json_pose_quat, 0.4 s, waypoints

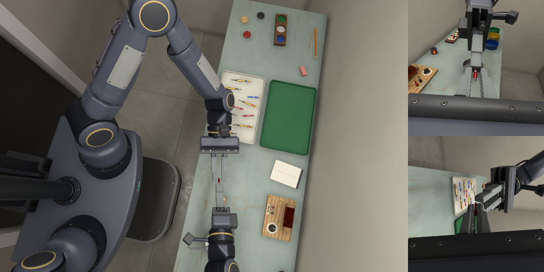R 435 107 182, -20 92 -34, -7 34 94, 4. L 427 138 184, 20 -93 -30, -98 -21 0, 14. Camera 395 73 982, -5 22 -98, 98 21 0
{"right": {"position": [0.435, 0.107, 0.182], "rotation": [0.061, 0.085, -0.815, -0.569], "gripper": 0.004}, "left": {"position": [0.427, 0.138, 0.184], "rotation": [0.373, 0.626, -0.506, 0.462], "gripper": 0.014}}

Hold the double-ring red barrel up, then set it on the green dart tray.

{"right": {"position": [0.436, 0.099, 0.184], "rotation": [0.061, 0.086, -0.815, -0.570], "gripper": 0.000}, "left": {"position": [0.427, 0.148, 0.186], "rotation": [0.360, 0.647, -0.486, 0.464]}}
